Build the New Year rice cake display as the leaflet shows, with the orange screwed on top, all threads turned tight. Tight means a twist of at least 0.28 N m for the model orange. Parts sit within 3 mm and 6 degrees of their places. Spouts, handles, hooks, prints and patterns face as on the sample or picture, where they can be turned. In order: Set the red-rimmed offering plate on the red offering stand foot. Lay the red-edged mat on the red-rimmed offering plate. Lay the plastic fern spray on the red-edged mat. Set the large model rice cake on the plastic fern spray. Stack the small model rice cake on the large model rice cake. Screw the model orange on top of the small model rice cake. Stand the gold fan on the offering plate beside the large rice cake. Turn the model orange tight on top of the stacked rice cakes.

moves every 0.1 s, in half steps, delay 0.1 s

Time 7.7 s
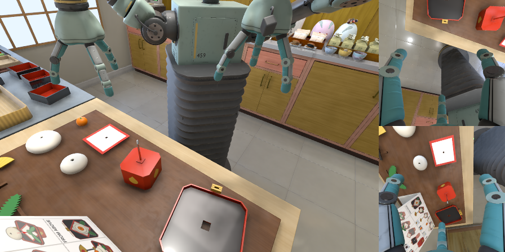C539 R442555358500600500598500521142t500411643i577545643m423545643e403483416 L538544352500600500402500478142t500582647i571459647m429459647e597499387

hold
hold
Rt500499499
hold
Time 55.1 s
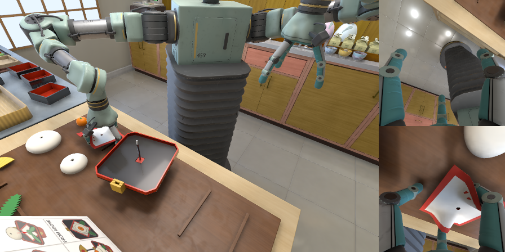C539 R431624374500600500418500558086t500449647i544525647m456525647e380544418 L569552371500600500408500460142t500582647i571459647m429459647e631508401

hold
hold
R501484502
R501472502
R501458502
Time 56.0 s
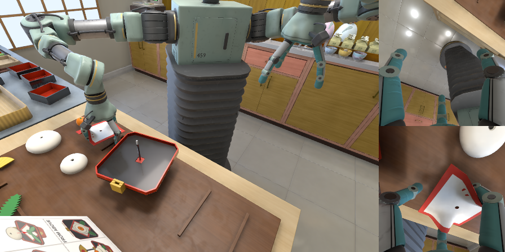C539 R431617374500600500418500558087t500449647i545526647m455525647e380544420 L569552371500600500408500460142t500582647i571459647m429459647e631508401

R501482502
hold
R501496502
hold
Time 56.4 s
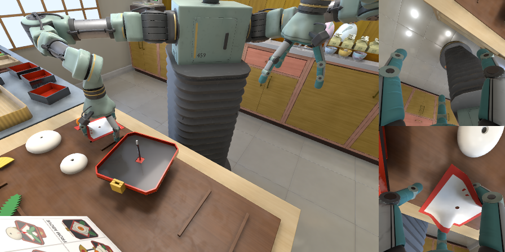C539 R431614374500600500418500558087t500449647i545526647m455525647e380544420 L569552371500600500408500460142t500582647i571459647m429459647e631508401

hold
hold
R501480502
R503460501
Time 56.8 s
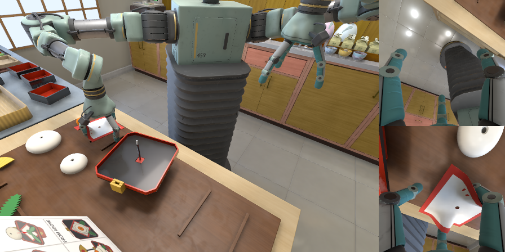C539 R431614374500600500418500558087t500449647i545526647m455525647e380544420 L569552371500600500408500460142t500582647i571459647m429459647e631508401

R504430500500502500500
R511404494500504500500
R526382477500510500500
R548372457500518500500
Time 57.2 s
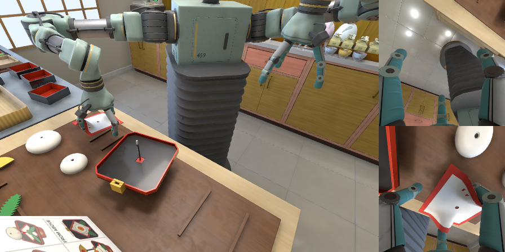C539 R432605373500600500419500558087t500449647i545526647m455525647e380543421 L569552371500600500408500460142t500582647i571459647m429459647e631508401

R572386431500530500500
R591408412500540500500e563430361
R606440397500546500500e579432353
R614464391500548500500e593440354
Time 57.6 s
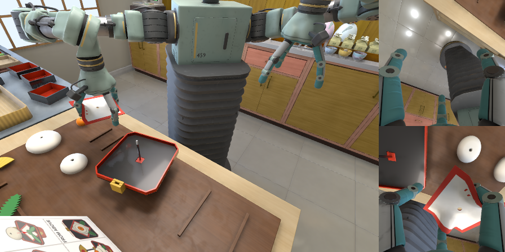C539 R441587364500600500427500569087t500449647i545526647m455525647e385536405 L569552371500600500408500460142t500582647i571459647m429459647e631508401

R614482391500548500500
R612492394499546498500
R599500405497542499500
R586504419497536499500
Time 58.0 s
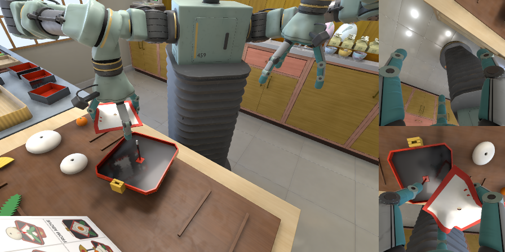C539 R459583346500600501448499586087t500449647i545526647m455525647e400527383 L569552371500600500408500460142t500582647i571459647m429459647e631507401

R565508439498528501500
R544510459498520501500
R526508480
hold
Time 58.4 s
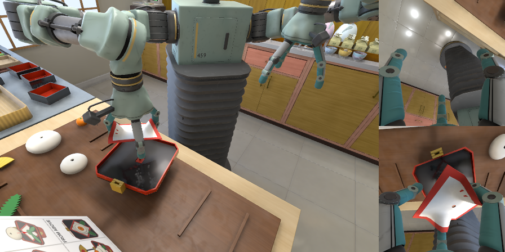C539 R471584334499600501464499593087t500449647i545526647m455525647e412527372 L569552371500600500408500460142t500582647i571459647m429459647e631507401

R503500501499502498500
hold
hold
hold
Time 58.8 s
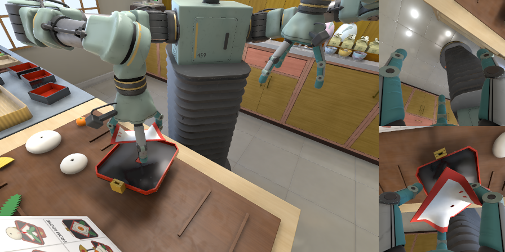C539 R472585333500600500467500594087t500449647i545526647m455525647e413528371 L569552371500600500408500460142t500582647i571459647m429459647e631507401

hold
hold
hold
hold
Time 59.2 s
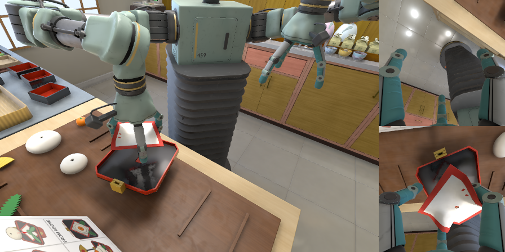C539 R472585333500600500467500594087t500449647i545526647m455525647e413528371 L569552371500600500408500460142t500582647i571459647m429459647e631507401

hold
hold
R503502501
R502508499
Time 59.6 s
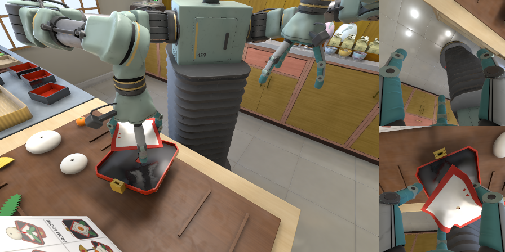C539 R472585333500600500467500594087t500449647i545526647m455525647e413528371 L569552371500600500408500460142t500582647i571459647m429459647e631507401

R502514499
R501516497
R502516499
R500514500
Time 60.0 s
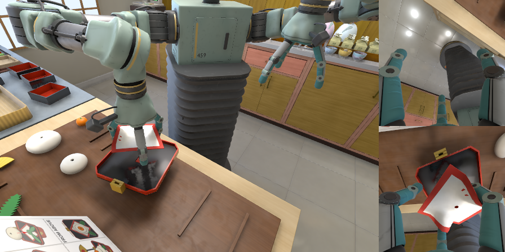C539 R472587332500600500467500594087t500449647i545526647m455525647e413529370 L569552371500600500408500460142t500582647i571459647m429459647e631507401

hold
R501502502
hold
R501498502
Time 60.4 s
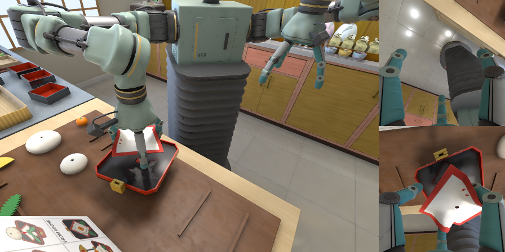C539 R472590332500600500467500594087t500449647i545526647m455525647e413530370 L569552371500600500408500460142t500582647i571459647m429459647e631507401

hold
hold
R500498504
R500500504
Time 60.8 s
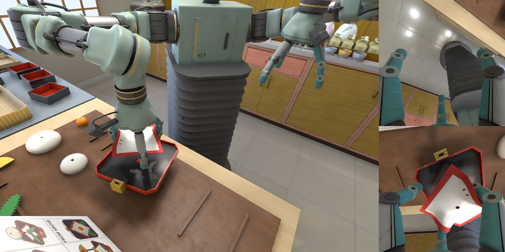C539 R472590332500600500467500594087t500449647i545526647m455525647e413530370 L569552371500600500408500460142t500582647i571459647m429459647e631507401

hold
R500502504
R500504504
R502506504
